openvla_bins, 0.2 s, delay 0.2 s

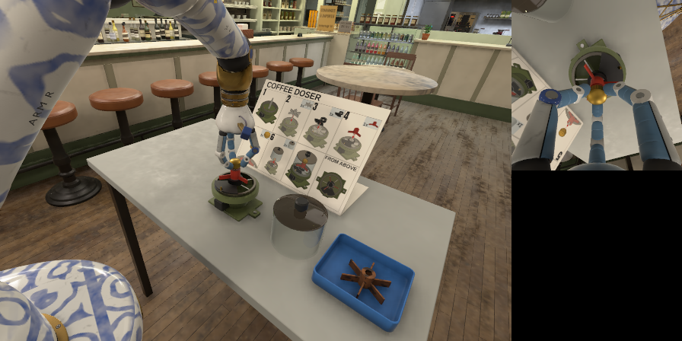R -51 -24 639, -3 84 54, -98 -13 15, 23, tips 0 -19 146, 17 10 146, -17 11 146. Base. Camera 1280, 4 -85 -53

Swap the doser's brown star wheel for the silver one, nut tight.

128 128 128 126 198 173 16 128 128 128 128 128 128 128 128 128 128 128 128
